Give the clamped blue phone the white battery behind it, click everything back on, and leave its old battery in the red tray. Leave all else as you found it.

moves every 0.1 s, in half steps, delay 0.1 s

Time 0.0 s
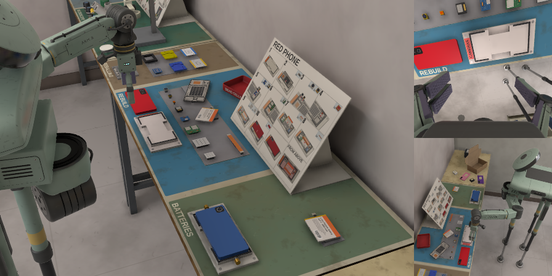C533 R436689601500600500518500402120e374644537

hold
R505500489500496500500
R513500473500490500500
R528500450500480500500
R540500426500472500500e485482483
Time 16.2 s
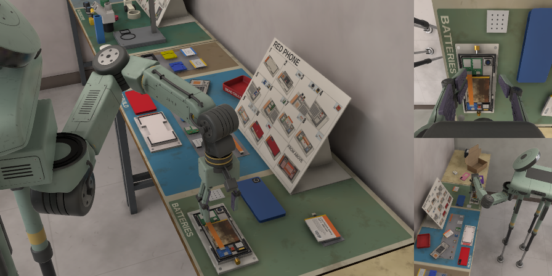C533 R503705480500600501594500535065e438641546

R504502448
R501500474
R501500492
hold
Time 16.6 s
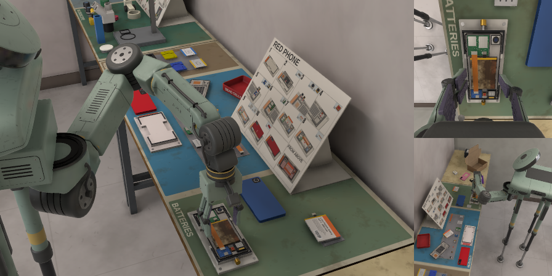C533 R504706471500600500594500535065e448638542

hold
R501512502
R500522500
R500526500
R500522500
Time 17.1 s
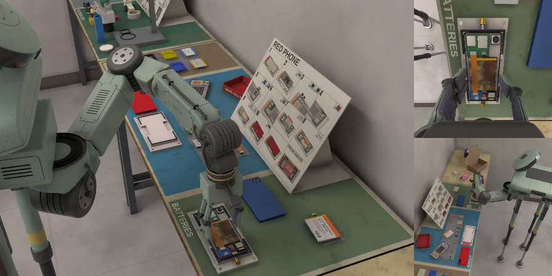C533 R504708471500600500594500535065e449639542

hold
hold
R500500500
hold
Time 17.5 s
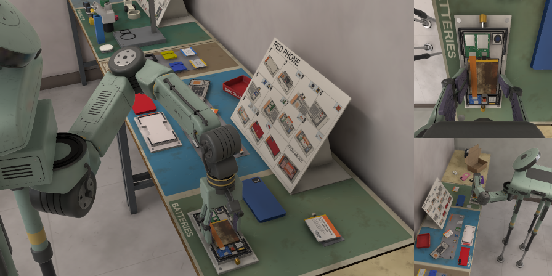C533 R504711471500600500594500535065e449640542

R500500500500500500483
hold
hold
hold
hold
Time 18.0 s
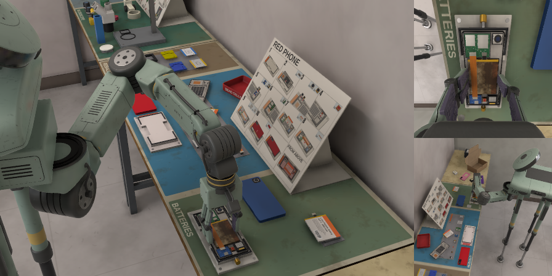C533 R504711471500600500594500535058e449640542

hold
hold
hold
hold
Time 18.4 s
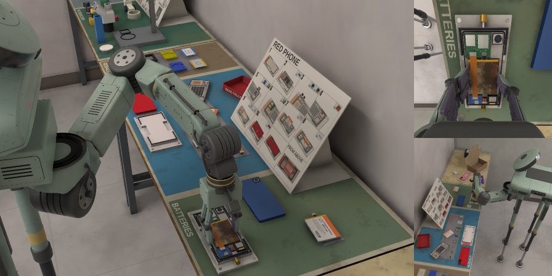C533 R504711471500600500594500535058e449640542

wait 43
R501492502
R501482502
R503466500
R507458500
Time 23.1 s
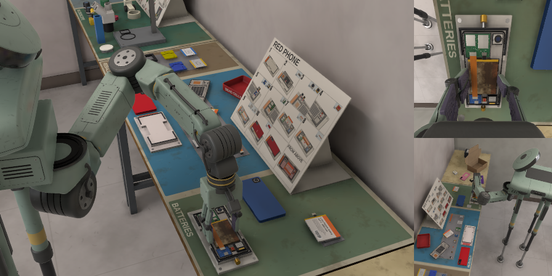C533 R504710471500600500594500535057e449640542

R539472496
R576486496e553494474
R602494494e571500465
R608500492e574506463
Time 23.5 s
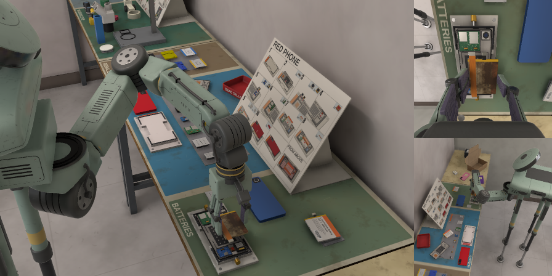C533 R512704471500600500594500535057e453638540

R601512493e570514463
R584526496
R553544498
R522554499
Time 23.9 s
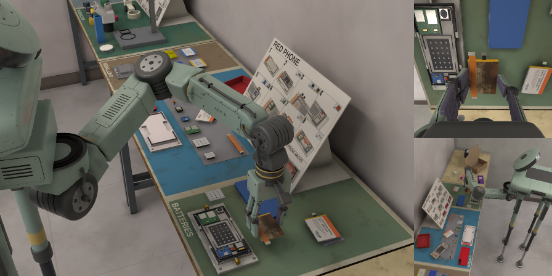C533 R532706469499600500594501535057e468641532

R503548500
R500534500
R498516501
R500506500
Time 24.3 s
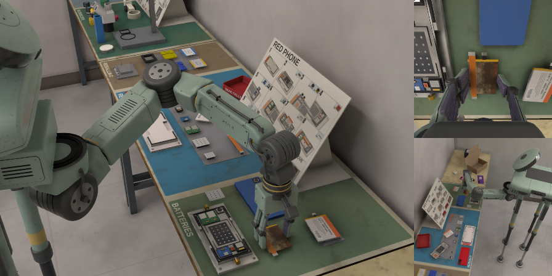C533 R535715469500600500594500535057e471646532

hold
hold
R500504500500500500510
R500504500500500500508
hold
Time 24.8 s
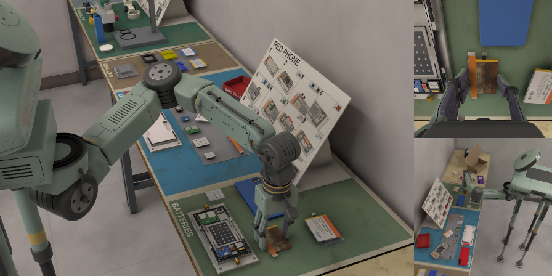C533 R535716469500600500594500535059e471646532

hold
hold
hold
R500480500
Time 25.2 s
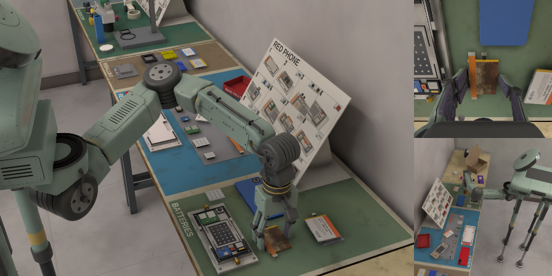C533 R535716469500600500594500535065e471646532

R503460500e495476494
R517446503
R536448508500502500500
R568466512500506500500
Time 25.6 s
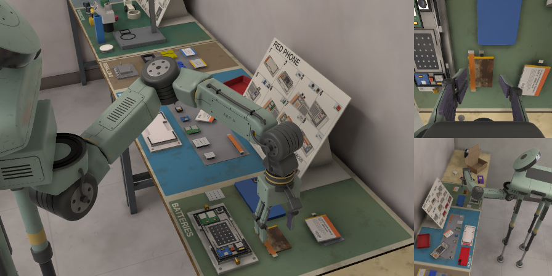C533 R537708470500600500594500535065e470643531

R593488518500508500500
R604506520500508500500e557518456
R600512521502508499500
R579516516502508499500
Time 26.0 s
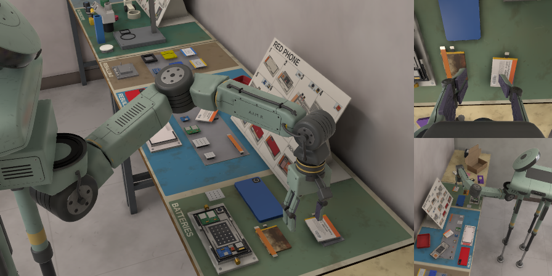C533 R556705473499600499595501530065e479645525

R554516513
R528512507
hold
hold
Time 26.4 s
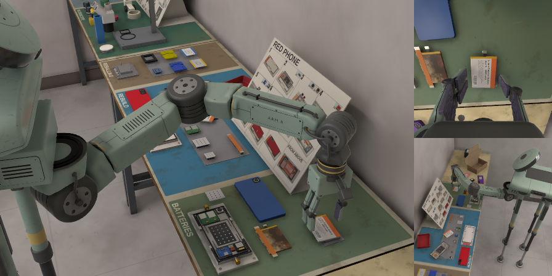C533 R565708475499600500596501527065e486649518

hold
R501512502
R500524503
R500530503
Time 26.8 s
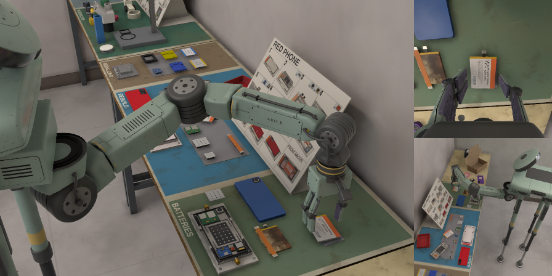C533 R565709476500600500596500527065e486649519

R498522501
R499514498
hold
hold
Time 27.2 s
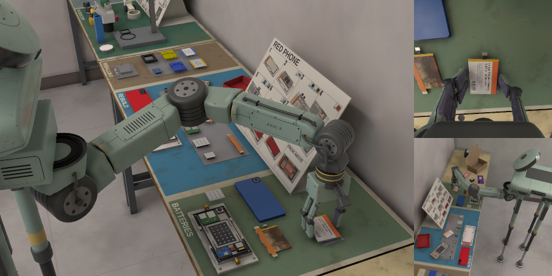C533 R565713476500600500596500527065e486652520

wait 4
R500498500
hold
hold
hold
R500500500500500500486
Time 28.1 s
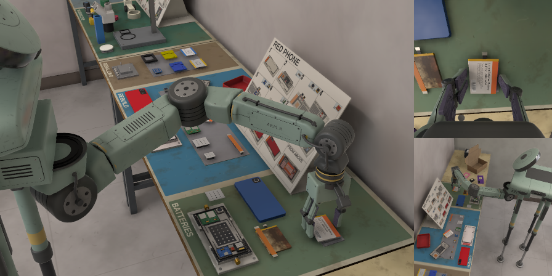C533 R565713476500600500596500527065e486652519

hold
hold
hold
hold
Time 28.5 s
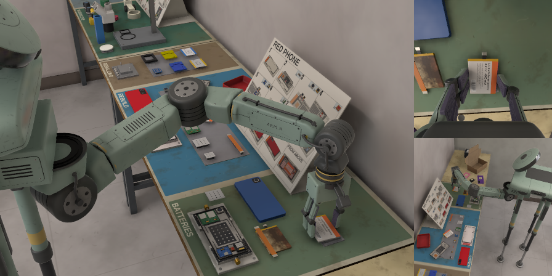C533 R565713476500600500596500527057e486652519

hold
hold
hold
R500484500
R496466501e494480499
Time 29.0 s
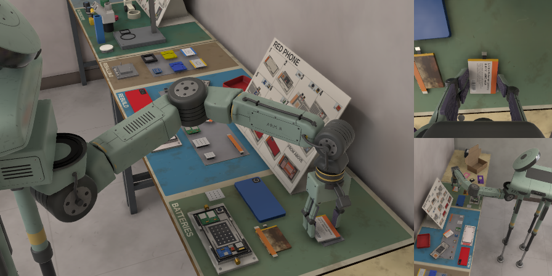C533 R565713476500600500596500527057e486652519

R474456499e482468509
R450460497500498500500e468468524
R426474495e453472537
R408490493498496501500e444478546
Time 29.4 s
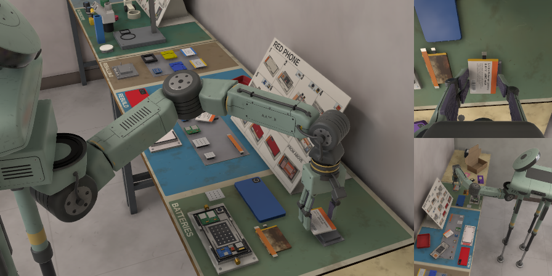C533 R562707475500600500596500527057e482646522

R400498492498494501500e440480547
R397500491500494503500e439480542
R397500491500496503500e440482537
R397502491500496503500
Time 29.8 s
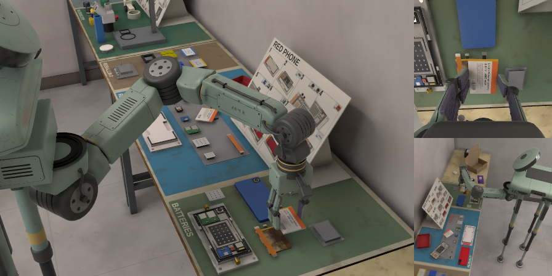C533 R541704474501600500595499531057e470641531

R397500491498494501500
R397502491
R405508493500496503500e443488524
R412516492
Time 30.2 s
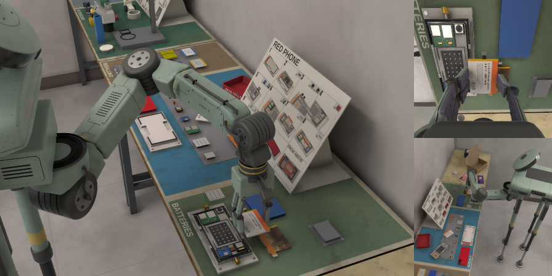C533 R520705472501600500594499534057e457639538

R434516494
R455514496
R476508498
R492504499
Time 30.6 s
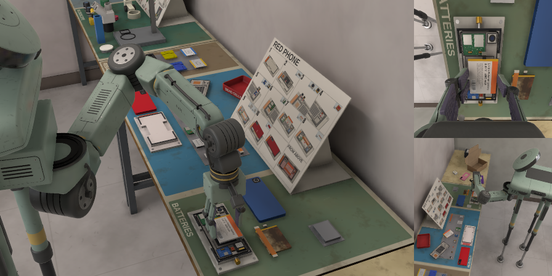C533 R505708471500600500594500535057e449638541

R500500500500500500500
hold
R500502500
R500508500
R500516497500498500500
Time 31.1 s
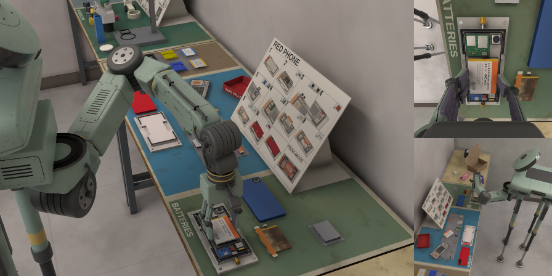C533 R504708471500600500594500535057e448638542

R500520497
R500520500
R500522500
R500528500
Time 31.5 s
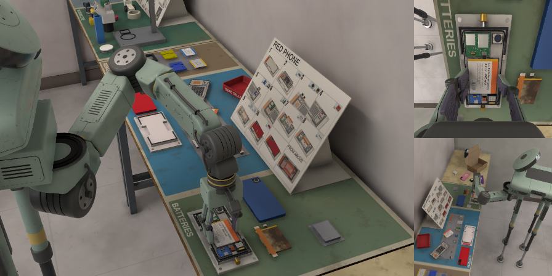C533 R504711471500600500593500536057e450639542

R500530500
R500528500
R500518500
R500506500
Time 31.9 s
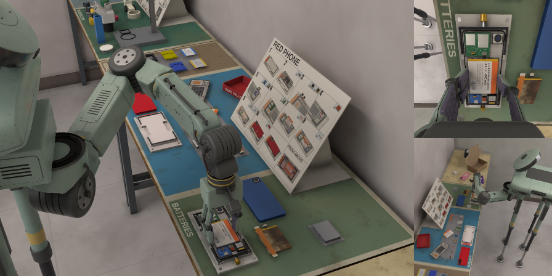C533 R504711471500600500593500536057e450640542

R500504500
hold
hold
R500504500500500500510
R500504500500500500508
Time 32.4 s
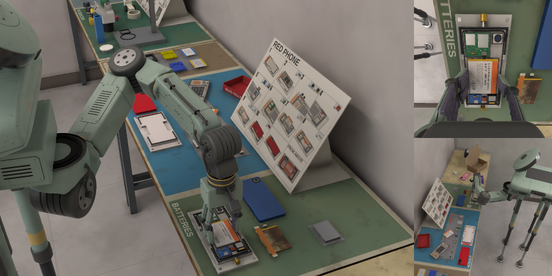C533 R504711471500600500593500536057e449640542

hold
hold
hold
hold
R502482499500504500500e496486495
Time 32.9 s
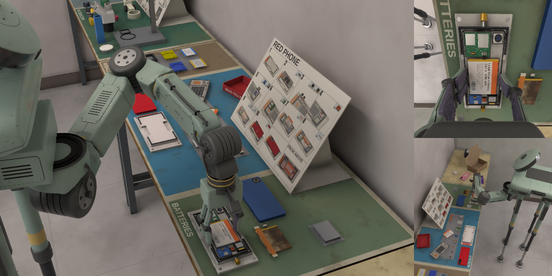C533 R504711471500600500593500536065e449640542

R506466498500512500500
R520466497500536500500
R534478495500560500540
R541490495500576500540
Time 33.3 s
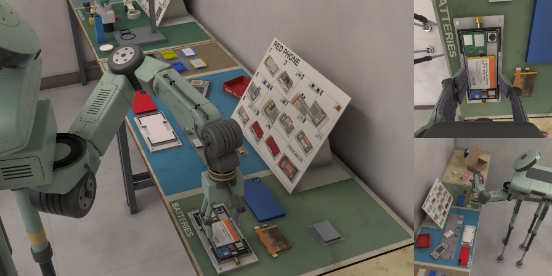C533 R506706470500600500597500525065e450639541

R542496494500580500540e541530492
R542500494500580500540e540528490
R544502492500582500500e542530489
R541504492500580500500e539530489
